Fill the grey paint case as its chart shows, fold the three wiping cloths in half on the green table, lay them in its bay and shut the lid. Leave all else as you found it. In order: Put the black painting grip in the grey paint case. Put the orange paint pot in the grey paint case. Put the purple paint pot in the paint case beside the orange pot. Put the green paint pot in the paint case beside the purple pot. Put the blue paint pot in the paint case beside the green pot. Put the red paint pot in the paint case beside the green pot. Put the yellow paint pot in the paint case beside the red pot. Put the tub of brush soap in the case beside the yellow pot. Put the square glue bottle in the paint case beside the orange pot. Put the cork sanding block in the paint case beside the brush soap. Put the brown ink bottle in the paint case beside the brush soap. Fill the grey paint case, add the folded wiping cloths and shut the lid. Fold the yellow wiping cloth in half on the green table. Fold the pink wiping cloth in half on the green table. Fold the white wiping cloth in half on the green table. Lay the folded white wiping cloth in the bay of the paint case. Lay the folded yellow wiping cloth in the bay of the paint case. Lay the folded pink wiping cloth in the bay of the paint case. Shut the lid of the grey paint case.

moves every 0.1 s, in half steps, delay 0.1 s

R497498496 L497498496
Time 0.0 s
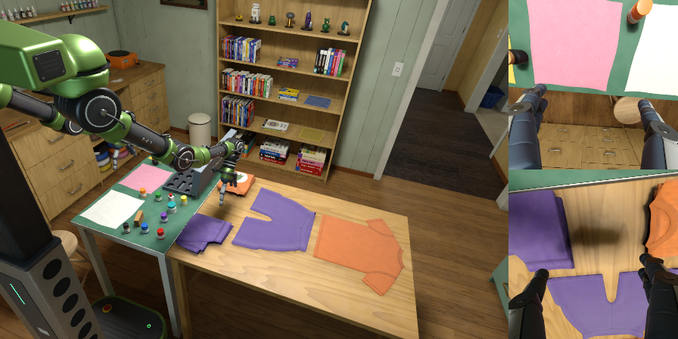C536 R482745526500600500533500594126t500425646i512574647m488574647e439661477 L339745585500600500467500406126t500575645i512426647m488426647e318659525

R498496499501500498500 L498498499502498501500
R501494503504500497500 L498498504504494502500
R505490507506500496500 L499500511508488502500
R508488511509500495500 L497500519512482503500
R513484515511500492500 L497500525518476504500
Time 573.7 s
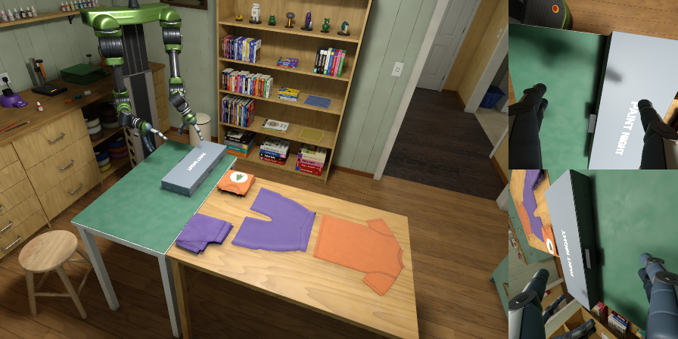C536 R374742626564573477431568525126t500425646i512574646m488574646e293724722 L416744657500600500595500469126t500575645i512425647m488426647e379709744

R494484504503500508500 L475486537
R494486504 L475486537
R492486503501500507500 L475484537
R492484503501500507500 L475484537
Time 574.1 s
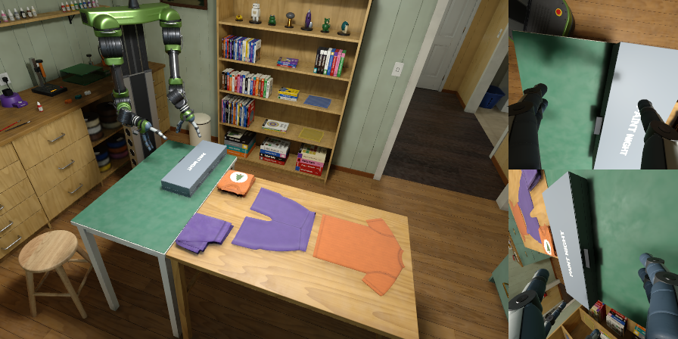C536 R373740626561576478429565526126t500425646i512574646m488574646e293724721 L411741663500600500595500469126t500575645i512427647m488426646e377712748

R492484503503500508500 L475484537
R494484504504500506500 L477484538
R495486502504500506500 L478484536
R495484502502500505500 L475484537
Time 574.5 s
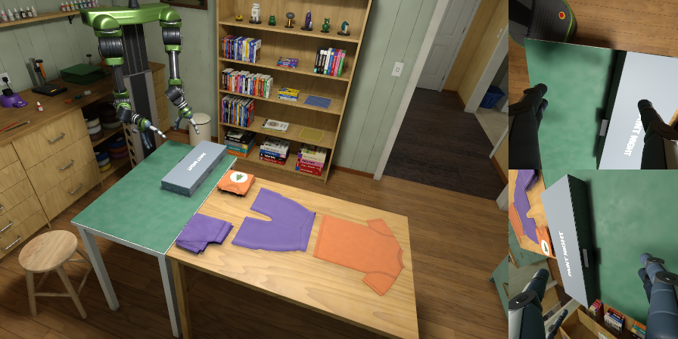C536 R372738626558579479426562527126t500425646i512574646m488574646e294724720 L408739668500600500595500469126t500575645i512427647m488426646e376714752

R493484501501500507500 L475484537500498500500
R492484503501500507500 L475484537
R492484503503500508500 L475484537
R494484504 L476484535
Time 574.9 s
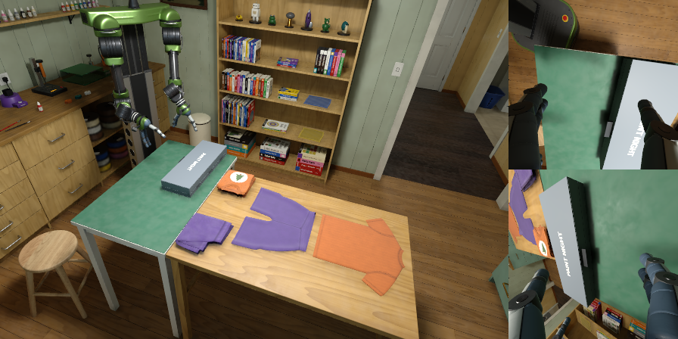C536 R371736626555581479424559528126t500425646i512574646m488574646e294724719 L404737673500600500595500470126t500575645i512427647m488426646e374716756

R494486504504500506500 L475484537
R494486504501500507500 L475486537
R492484503503500508500 L475484537
R492484503 L475484537
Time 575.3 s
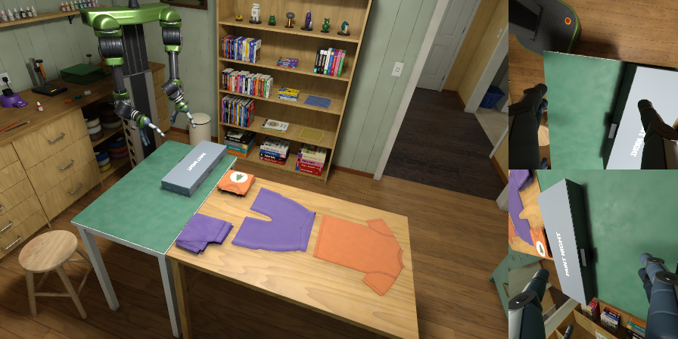C536 R370734626552583481422556528126t500425646i512574646m488574646e295724718 L400734678500600500595500470126t500575645i512427647m488426646e373718759

R493484501504500506500 L477484538
R495486502502500505500 L478484536
R495486502501500507500 L478486536
R494486504501500507500 L478486532
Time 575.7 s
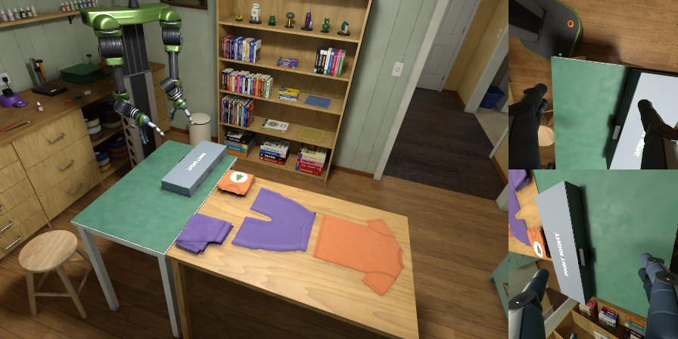C536 R369732626550585482420553529126t500425646i512574646m488574646e296725716 L397732683500600500595500470126t500575645i512427647m488426646e371719763

R494488504502500505500 L480488528
R495490502 L485490522
R496494503501500503500
R499496502
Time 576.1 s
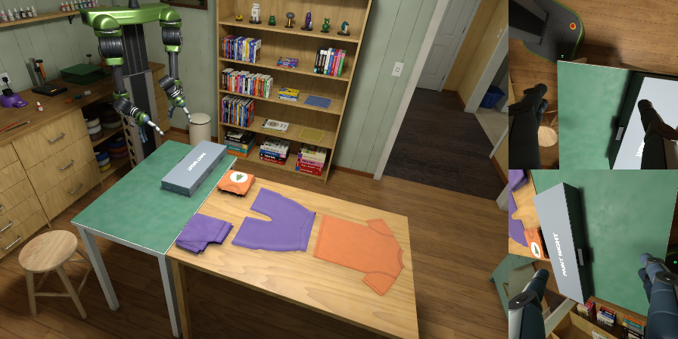C536 R368730626547586482419550530126t500425646i512574646m488574646e296725714 L394730687500600500595500470126t500575645i512427647m488426646e370720766

hold
hold
hold
hold
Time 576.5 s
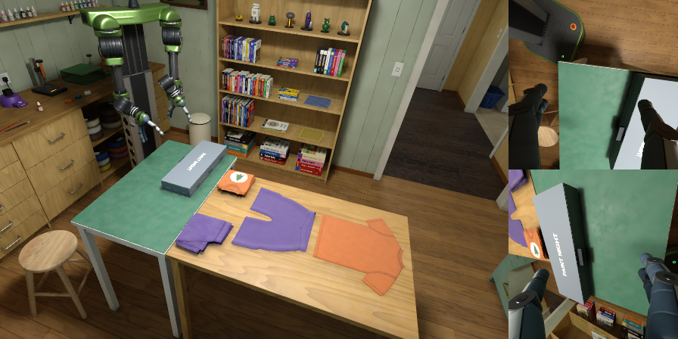C536 R368730626547587483419550530126t500425646i512574646m488574646e296725714 L394730688500600500595500470126t500575645i512427647m488426646e370720766

hold
hold
hold
hold
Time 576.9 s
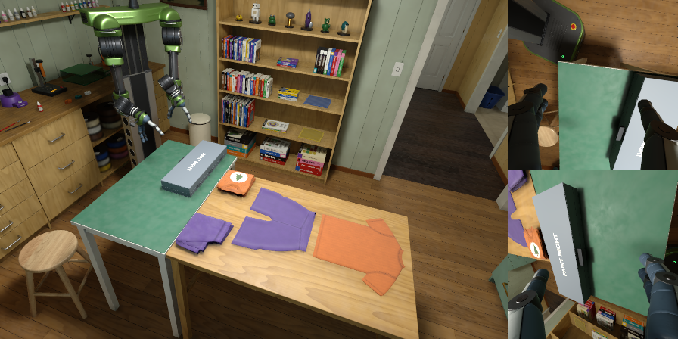C536 R368730626547587482419550530126t500425646i512574646m488574646e296725714 L394730688500600500595500470126t500575645i512427647m488426646e370720766

hold
hold
hold
hold
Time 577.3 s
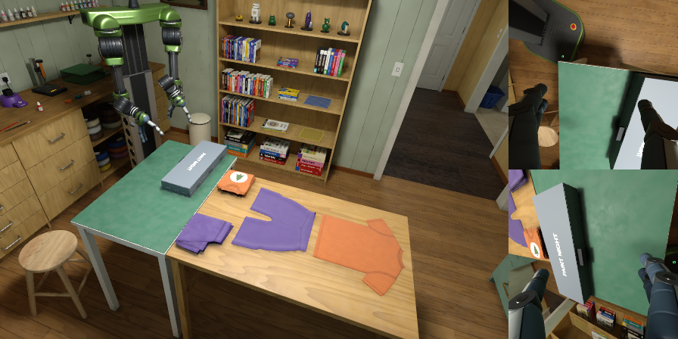C536 R368730626547587482419550530126t500425646i512574646m488574646e296725714 L394730688500600500595500470126t500575645i512427647m488426646e370720766

done
